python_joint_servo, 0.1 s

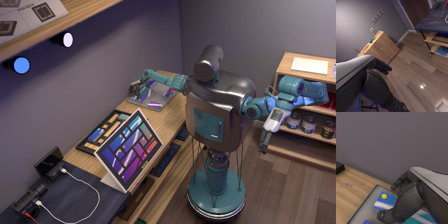R joints -40 29 92 68 74 -61 -1, -6 -781 45, 45 7 -89, 14 -99 0, 40, tips 15 9 124, 15 84 125, 6 44 74. L joints 18 123 26 93 119 -85 17, 386 416 510, 0 0 -100, -100 0 0, 96, tips 15 12 123, 21 -106 124, 4 -106 125. Torso joints 314. Base. Camera 1155 610 1271, -58 -52 -63, -61 79 -9
right.servo_j([-0.696, 0.510, 1.605, 1.184, 1.286, -1.057, -0.015])
right.gripper.move(0.040)
right.move_thumb(0.015, 0.009, 0.124)
right.move_index(0.015, 0.084, 0.125)
right.move_middle(0.006, 0.044, 0.074)
left.servo_j([0.313, 2.149, 0.452, 1.625, 2.081, -1.477, 0.288])
left.gripper.move(0.096)
left.move_thumb(0.015, 0.012, 0.123)
left.move_index(0.021, -0.106, 0.124)
left.move_middle(0.004, -0.106, 0.125)
torso.move(0.314)
base.move(0.000, 0.000, 0.000)

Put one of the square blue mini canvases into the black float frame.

right.servo_j([-0.691, 0.510, 1.600, 1.176, 1.284, -1.051, -0.022])
